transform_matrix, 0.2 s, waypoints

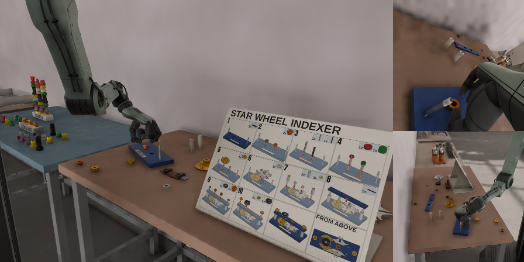R 431 366 39, -4 -15 -99, 73 -68 8, 19, tips 22 30 129, 23 82 130, 8 52 90, -13 49 80. Base. Camera 7 -821 442, 47 84 -27, 87 -49 -1
matrix: 0.687 0.726 -0.040 0.431 0.714 -0.684 -0.151 0.366 -0.137 0.075 -0.988 0.039; gripper: 0.019; thumb: 0.022 0.030 0.129; index: 0.023 0.082 0.130; middle: 0.008 0.052 0.090; ring: -0.013 0.049 0.080
base: 0.000 0.000 0.000

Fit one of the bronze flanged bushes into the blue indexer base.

matrix: 0.758 0.651 -0.031 0.431 0.647 -0.758 -0.086 0.366 -0.079 0.045 -0.996 0.037; index: 0.023 0.083 0.130
